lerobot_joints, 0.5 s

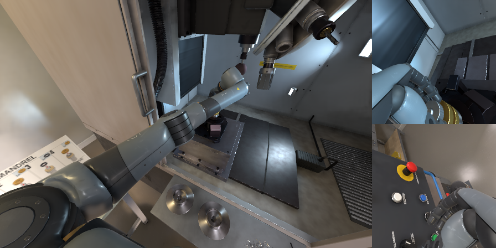R joints -50 40 78 94 88 -65 97, 131 -815 441, 98 -3 -19, -16 -64 -75, 27, tips 16 25 124, 25 68 125, 6 68 125, -14 68 121. L joints 83 6 -44 28 24 -81 69, 790 75 410, -1 0 -100, -82 -58 1, 32, tips 17 -19 124, 25 -64 125, 6 -72 125, -14 -66 121. Torso joints 790. Base. Head 20 40. Camera 130 29 795, 72 26 -64, 34 -94 0
{"right_j1.pos": -50.2, "right_j2.pos": 39.5, "right_j3.pos": 77.8, "right_j4.pos": 93.6, "right_j5.pos": 88.0, "right_j6.pos": -64.9, "right_j7.pos": 97.2, "right_grip.pos": 28, "right_thumb_x.pos": 16.3, "right_thumb_y.pos": 25.0, "right_thumb_z.pos": 123.6, "right_index_x.pos": 25.4, "right_index_y.pos": 68.0, "right_index_z.pos": 124.8, "right_middle_x.pos": 5.6, "right_middle_y.pos": 68.3, "right_middle_z.pos": 124.8, "right_ring_x.pos": -14.5, "right_ring_y.pos": 68.5, "right_ring_z.pos": 121.3, "left_j1.pos": 83.1, "left_j2.pos": 6.0, "left_j3.pos": -43.6, "left_j4.pos": 28.2, "left_j5.pos": 24.3, "left_j6.pos": -81.3, "left_j7.pos": 69.1, "left_grip.pos": 34, "left_thumb_x.pos": 16.7, "left_thumb_y.pos": -19.2, "left_thumb_z.pos": 123.6, "left_index_x.pos": 25.0, "left_index_y.pos": -63.7, "left_index_z.pos": 125.1, "left_middle_x.pos": 5.6, "left_middle_y.pos": -72.1, "left_middle_z.pos": 124.9, "left_ring_x.pos": -14.3, "left_ring_y.pos": -66.5, "left_ring_z.pos": 121.0, "t1.pos": 790.3, "forward.pos": 0.0, "left.pos": 0.0, "turn_left.pos": 0.0, "pan.pos": 20.1, "tilt.pos": 40.0}

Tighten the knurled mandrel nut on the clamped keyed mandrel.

{"right_j1.pos": -50.2, "right_j2.pos": 39.5, "right_j3.pos": 77.8, "right_j4.pos": 93.5, "right_j5.pos": 88.0, "right_j6.pos": -64.9, "right_j7.pos": 97.1, "right_grip.pos": 28, "right_thumb_x.pos": 16.5, "right_thumb_y.pos": 25.0, "right_thumb_z.pos": 123.6, "right_index_x.pos": 25.4, "right_index_y.pos": 68.1, "right_index_z.pos": 124.8, "right_middle_x.pos": 5.6, "right_middle_y.pos": 68.3, "right_middle_z.pos": 124.8, "right_ring_x.pos": -14.3, "right_ring_y.pos": 68.4, "right_ring_z.pos": 121.4, "left_j1.pos": 82.8, "left_j2.pos": 6.2, "left_j3.pos": -43.4, "left_j4.pos": 29.1, "left_j5.pos": 24.0, "left_j6.pos": -81.8, "left_j7.pos": 69.2, "left_grip.pos": 11, "left_thumb_x.pos": 19.8, "left_thumb_y.pos": -51.9, "left_thumb_z.pos": 113.6, "left_index_x.pos": 22.9, "left_index_y.pos": -43.9, "left_index_z.pos": 117.5, "left_middle_x.pos": 5.6, "left_middle_y.pos": -58.6, "left_middle_z.pos": 120.6, "left_ring_x.pos": -13.9, "left_ring_y.pos": -56.2, "left_ring_z.pos": 119.5, "t1.pos": 790.3, "forward.pos": 0.0, "left.pos": 0.0, "turn_left.pos": 0.0, "pan.pos": 20.0, "tilt.pos": 40.0}
